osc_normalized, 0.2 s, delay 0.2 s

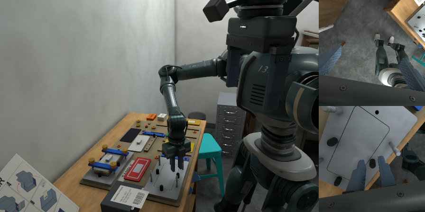R 365 -73 67, 0 0 -100, -96 -29 0, 24. L 331 302 525, 0 0 -100, 0 -100 0, 110. Base. Camera 549 628 649, -16 -91 -39, -98 18 -3

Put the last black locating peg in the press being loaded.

[0.034, -0.286, 0.024, 0.000, 0.000, 0.000, 0.56, 0.000, 0.000, 0.000, 0.000, 0.000, 0.000, -1.00, 0.000, 0.000, 0.000]
